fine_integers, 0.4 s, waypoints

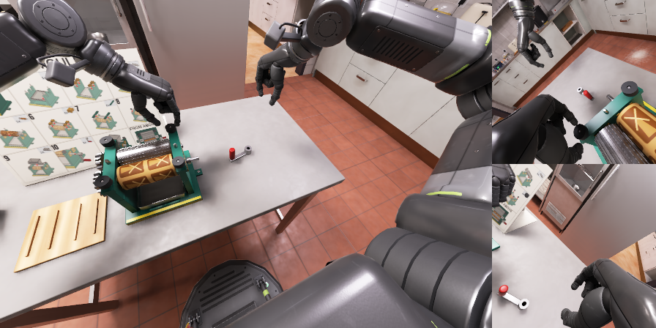R 503 -274 1013, 0 0 -100, 99 16 0, 21, tips 15 22 124, 15 72 125, 6 44 74, -10 40 66, -21 39 59. L 535 3 971, 1 -1 -100, 14 99 -1, 17, tips 11 -26 121, 17 -72 127, 6 -43 70, -10 -41 62, -21 -40 56. Base. Camera 142 -34 1264, 53 -29 -80, -40 -91 6
50264,-27405,101253,-20301,-23931,49,2057,1474,2196,12424,1523,7152,12531,617,4354,7397,-1023,3996,6573,-2115,3943,5918,53489,254,97124,2206,31259,-122,1672,1107,-2585,12143,1675,-7205,12712,627,-4309,7047,-981,-4070,6169,-2143,-3956,5593,0,0,0

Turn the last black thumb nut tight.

50415,-27647,101103,-20288,-23903,35,2052,1465,2147,12478,1508,7122,12530,608,4362,7416,-1038,4014,6586,-2076,3934,5910,53170,786,98274,-2236,31410,141,2330,1508,-2005,12359,1523,-7303,12574,627,-4309,7447,-980,-4071,6464,-2143,-3956,5793,-4,4,-13
